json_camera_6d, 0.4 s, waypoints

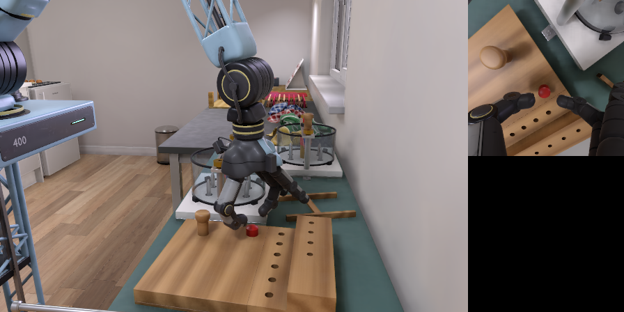R 39 128 755, 6 94 34, 76 -26 59, 37, tips 0 -31 158, 30 122 159, 0 29 160, -30 124 158. Camera 406, -1 -96 -29
{"arm": {"position": [0.039, 0.128, 0.755], "rotation": [-0.642, -0.221, 0.734, 0.764, -0.262, 0.590], "gripper": 0.037, "thumb": [0.000, -0.031, 0.158], "index": [0.030, 0.122, 0.159], "middle": [0.000, 0.029, 0.160], "ring": [-0.030, 0.124, 0.158]}}

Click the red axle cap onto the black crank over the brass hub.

{"arm": {"position": [0.040, 0.153, 0.764], "rotation": [-0.642, -0.223, 0.733, 0.764, -0.262, 0.590], "gripper": 0.025, "thumb": [0.000, -0.026, 0.158], "index": [0.030, 0.124, 0.158], "middle": [0.000, 0.021, 0.160], "ring": [-0.030, 0.125, 0.157]}}
